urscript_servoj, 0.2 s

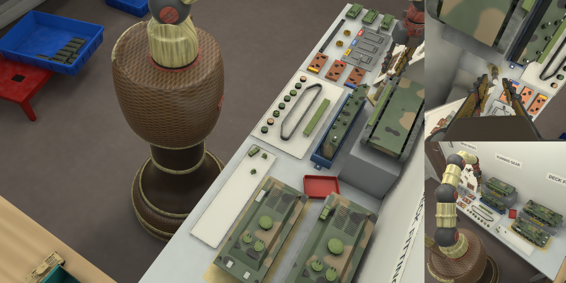R joints -21 49 17 56 0 57 95, 752 270 170, 1 -1 -100, -96 -27 0, 36. Torso joints 307. Base. Camera 485 -887 1089, -20 56 -80, 94 33 0
servoj([-0.3594, 0.8525, 0.3019, 0.9768, -0.0077, 0.9995, 1.6646])
rq_move(185)
set_torso([0.307])
set_base([0.000, 0.000, 0.0000])

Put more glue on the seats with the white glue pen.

servoj([-0.3588, 0.8766, 0.3152, 0.9728, -0.0078, 0.9642, 1.6642])
set_base([0.000, 0.000, 0.0001])
